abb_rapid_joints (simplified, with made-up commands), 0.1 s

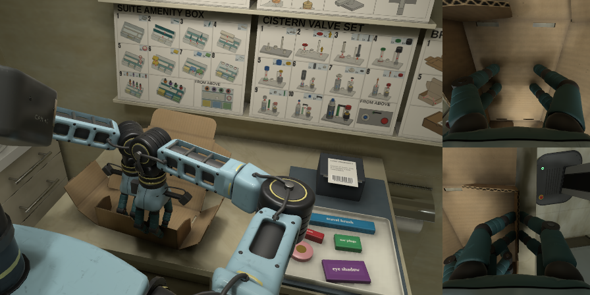R joints 85 17 -86 92 -90 93 81, 431 -3 48, -7 1 -100, -99 11 8, 0, tips 19 -6 130, 19 7 131, -19 7 131, -19 -6 130. L joints 110 15 -126 83 -65 64 49, 509 71 17, 0 0 -100, 99 -11 0, 52, tips 18 35 131, 19 -34 131, -19 -34 131, -19 32 130. Torso joints 651. Base. Camera -146 -289 690, 82 18 -55, 24 -97 2
T_ROB_R: MoveAbsJ [85.0,17.3,-86.4,91.9,-90.4,92.7,80.6], v10, fine, tool0;
T_ROB_R: g_MoveTo 0.0;
T_ROB_R: Set_thumb [18.5,-5.5,130.1];
T_ROB_R: Set_index [18.6,7.4,131.2];
T_ROB_R: Set_middle [-18.6,7.4,130.5];
T_ROB_R: Set_ring [-18.6,-5.7,129.8];
T_ROB_L: MoveAbsJ [110.0,15.4,-125.7,82.8,-64.7,64.5,49.3], v10, fine, tool0;
T_ROB_L: g_MoveTo 52.3;
T_ROB_L: Set_thumb [18.4,34.7,130.7];
T_ROB_L: Set_index [18.6,-33.9,130.6];
T_ROB_L: Set_middle [-18.6,-33.8,130.5];
T_ROB_L: Set_ring [-18.6,31.7,130.4];
Set_torso [651.4];
Set_base [0.0,0.0,0.0];

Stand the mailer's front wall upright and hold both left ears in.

T_ROB_R: MoveAbsJ [84.7,17.3,-86.6,91.5,-90.8,92.3,80.3], v20, fine, tool0;
T_ROB_R: Set_thumb [18.5,7.8,123.2];
T_ROB_R: Set_index [18.6,-17.8,116.4];
T_ROB_R: Set_middle [-18.6,-15.4,117.1];
T_ROB_R: Set_ring [-18.6,14.1,117.9];
T_ROB_L: MoveAbsJ [109.9,15.8,-125.9,83.1,-64.9,64.1,49.0], v40, fine, tool0;
T_ROB_L: g_MoveTo 60.2;
T_ROB_L: Set_thumb [18.4,38.7,131.7];
T_ROB_L: Set_index [18.6,-40.8,132.6];
T_ROB_L: Set_middle [-18.6,-40.8,131.6];
T_ROB_L: Set_ring [-18.6,39.9,131.6];
Set_torso [650.4];
Set_base [0.2,0.0,0.0];
